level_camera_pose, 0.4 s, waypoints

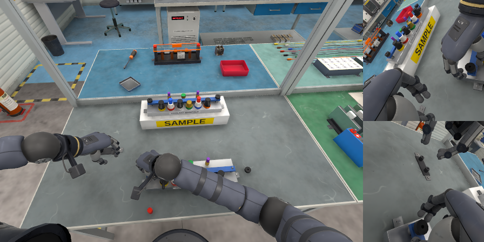R -125 626 248, 0 100 0, -74 0 67, 34, tips 15 22 124, 24 72 125, 6 71 125, -10 40 61, -22 40 55. L -254 541 272, 0 100 0, -62 0 -79, 25, tips 15 -27 125, 23 -67 125, 6 -67 125, -10 -40 66, -21 -39 59. Base. Camera 694, 0 78 63, 100 0 0
R469656312500600500426500567034t500500500i500500500m500500500r500500500l500500500 L436635318500600500438500421025t500500500i500500500m500500500r500500500l500500500 B500500500

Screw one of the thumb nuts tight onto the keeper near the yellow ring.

R461656315500600500426500567033t500501500i500499500m500501500r500500505l501499505 Lt501500500l499500499
